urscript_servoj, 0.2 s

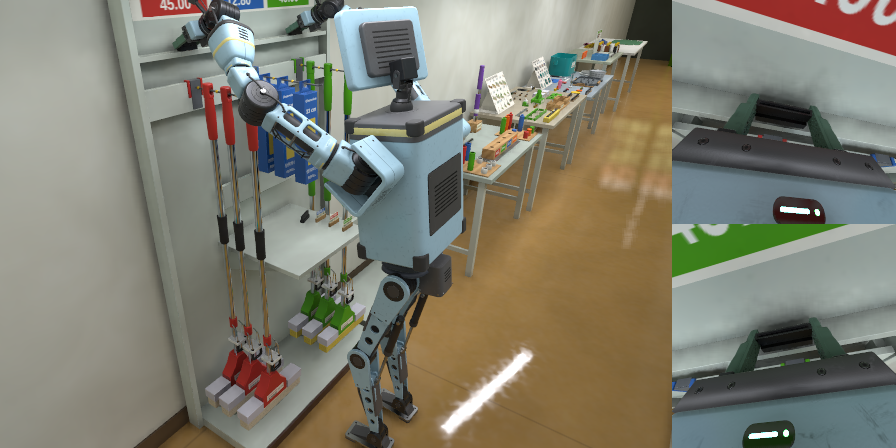R joints 132 26 -76 52 69 -75 -154, 651 -269 755, 89 0 -45, 0 -100 0, 67. L joints 132 25 -74 50 68 -75 -155, 652 271 756, 89 -1 -45, 0 -100 1, 67. Torso joints 516. Base. Camera -674 1328 961, 51 -73 -46, -82 -58 0
servoj([2.3123, 0.4466, -1.3282, 0.8991, 1.2013, -1.3058, -2.6912]) # right
rq_move(99) # right
servoj([2.3000, 0.4409, -1.2896, 0.8791, 1.1871, -1.3155, -2.7125]) # left
rq_move(99) # left
set_torso([0.516])
set_base([0.000, 0.000, 0.0000])

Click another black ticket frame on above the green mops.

servoj([2.3086, 0.4424, -1.3302, 0.8920, 1.2041, -1.3102, -2.6981]) # right
rq_move(122) # right
servoj([2.2964, 0.4373, -1.2919, 0.8727, 1.1884, -1.3199, -2.7199]) # left
rq_move(122) # left
set_torso([0.518])
